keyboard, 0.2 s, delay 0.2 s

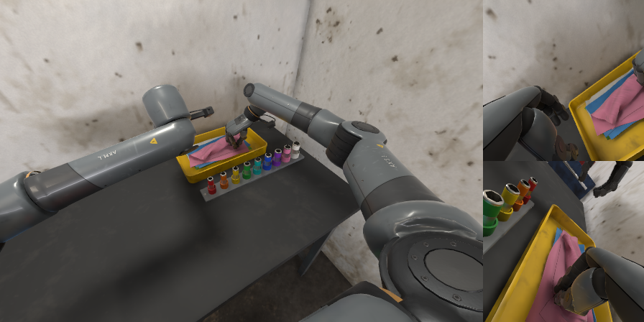R -24 478 618, -7 98 16, -96 -2 -28, 0, tips 17 38 124, 24 51 125, 6 50 126, -13 48 121. L -194 357 462, -2 100 10, 53 9 -84, 40, tips 17 -19 124, 26 -74 124, 6 -76 124, -15 -77 121. Base. Camera 1312, 0 68 74, 100 0 0

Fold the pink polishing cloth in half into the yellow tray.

R> d4 s3 L> d9 f18 w28 i1 z2 thumb -1 2 0 index 0 -2 0 middle 0 -2 0
